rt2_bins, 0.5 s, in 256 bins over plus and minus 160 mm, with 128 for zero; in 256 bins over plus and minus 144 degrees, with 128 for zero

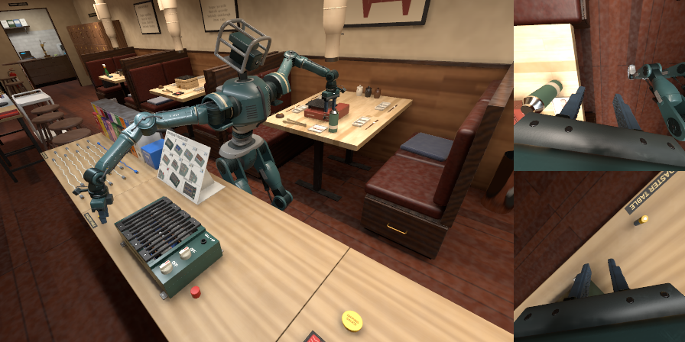R -66 -821 108, -10 -18 -98, -87 49 0, 32. L 223 536 222, -1 1 -100, -26 -97 0, 52. Base. Camera 1035 -902 814, -62 57 -54, 71 69 -9

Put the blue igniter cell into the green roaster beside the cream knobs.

0 120 126 120 128 128 128 181 128 128 128 128 128 128 134 128 128 128
